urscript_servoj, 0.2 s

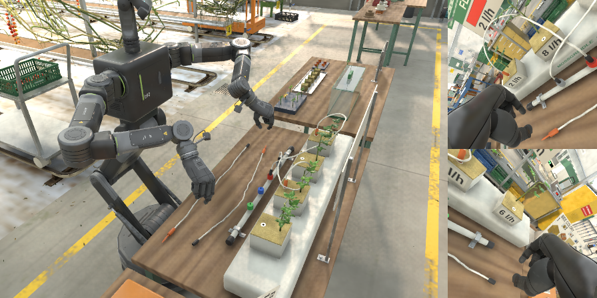R joints 82 60 -87 111 42 -83 67, 499 -329 180, -2 -23 -97, 97 -26 4, 12, tips 15 28 124, 15 66 126, 6 44 74, -10 40 66, -21 39 60. L joints 91 41 -102 111 45 -88 81, 498 211 166, -2 26 -96, -98 -19 -3, 11, tips 15 -28 124, 15 -65 125, 6 -44 74, -10 -40 65, -21 -39 59. Torso joints 335. Base. Camera 953 -1012 917, -40 73 -56, 88 47 -1
servoj([1.4279, 1.0407, -1.5246, 1.9451, 0.7392, -1.4483, 1.1606]) # right
rq_move(224) # right
set_thumb([0.015, 0.028, 0.124]) # right
set_index([0.015, 0.066, 0.126]) # right
set_middle([0.006, 0.044, 0.074]) # right
set_ring([-0.010, 0.040, 0.066]) # right
set_little([-0.021, 0.039, 0.060]) # right
servoj([1.5963, 0.7219, -1.7821, 1.9310, 0.7920, -1.5289, 1.4126]) # left
rq_move(225) # left
set_thumb([0.015, -0.028, 0.124]) # left
set_index([0.015, -0.065, 0.125]) # left
set_middle([0.006, -0.044, 0.074]) # left
set_ring([-0.010, -0.040, 0.065]) # left
set_little([-0.021, -0.039, 0.059]) # left
set_torso([0.335])
set_base([0.000, 0.000, 0.0000])

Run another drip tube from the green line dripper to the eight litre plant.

servoj([1.3556, 0.9877, -1.6139, 1.8767, 0.6200, -1.4394, 1.1445]) # right
rq_move(225) # right
set_index([0.015, 0.066, 0.125]) # right
set_little([-0.021, 0.039, 0.059]) # right
servoj([1.5241, 0.6447, -1.8770, 1.8540, 0.7062, -1.5509, 1.4059]) # left
rq_move(227) # left
set_thumb([0.015, -0.029, 0.124]) # left
set_ring([-0.010, -0.041, 0.065]) # left
set_little([-0.021, -0.039, 0.060]) # left
